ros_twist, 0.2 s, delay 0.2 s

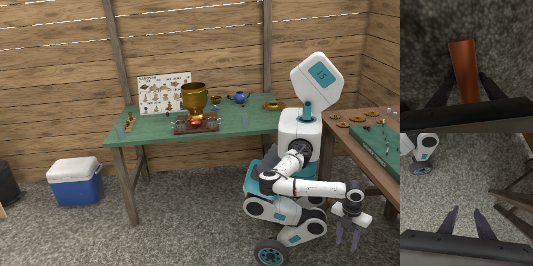R 244 -558 647, 0 0 -100, 87 -49 0, 46. L 131 471 23, 14 19 -97, 2 98 19, 76. Base. Camera 62 -1529 1619, -33 83 -45, 94 32 -10

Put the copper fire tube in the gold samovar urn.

right_twist: {linear: {x: 0.000, y: 0.000, z: 0.000}, angular: {x: 0.00, y: 0.00, z: 0.00}}
right_gripper: {position: 0.046}
left_twist: {linear: {x: 0.001, y: -0.002, z: 0.001}, angular: {x: 0.00, y: 0.00, z: 0.00}}
left_gripper: {position: 0.045}
cmd_vel: {linear: {x: 0.000, y: 0.000}, angular: {z: 0.00}}
